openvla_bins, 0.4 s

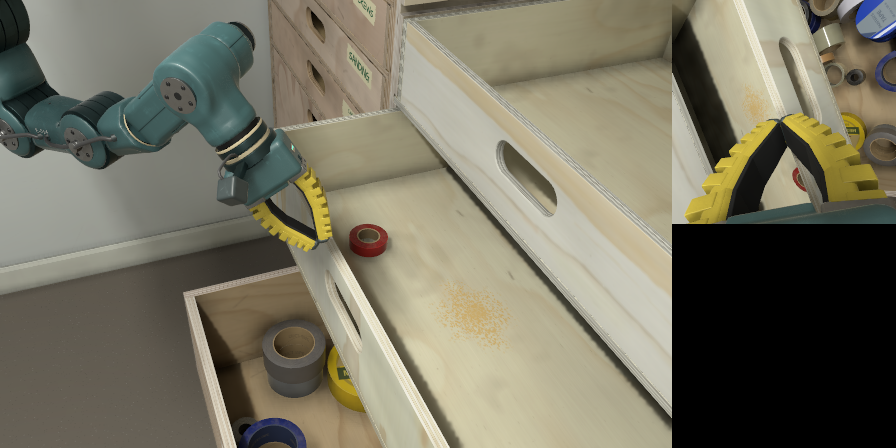R -21 17 795, 55 73 39, -83 52 20, 0. Base. Camera 1066, 1 -77 -63

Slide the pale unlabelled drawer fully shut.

120 161 122 153 163 90 0 128 128 128
